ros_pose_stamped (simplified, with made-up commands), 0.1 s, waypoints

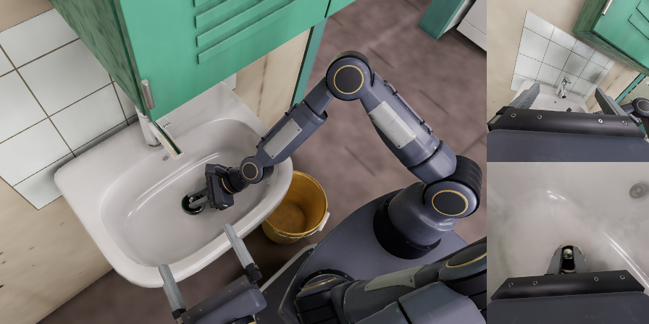R 494 198 818, 40 63 -67, 85 -53 0, 20. L 275 335 1235, 97 -25 -7, -21 -91 36, 110. Camera 128 414 1862, 31 -34 -89, -67 -74 5
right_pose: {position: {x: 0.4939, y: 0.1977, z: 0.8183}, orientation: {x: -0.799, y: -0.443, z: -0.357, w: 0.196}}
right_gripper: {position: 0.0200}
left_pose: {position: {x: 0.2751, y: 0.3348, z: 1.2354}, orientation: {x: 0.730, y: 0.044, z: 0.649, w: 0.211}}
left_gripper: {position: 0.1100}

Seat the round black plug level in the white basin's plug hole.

right_pose: {position: {x: 0.4926, y: 0.1962, z: 0.8143}, orientation: {x: -0.805, y: -0.441, z: -0.348, w: 0.193}}
right_gripper: {position: 0.0000}
left_pose: {position: {x: 0.2767, y: 0.3346, z: 1.2354}, orientation: {x: 0.730, y: 0.044, z: 0.648, w: 0.211}}
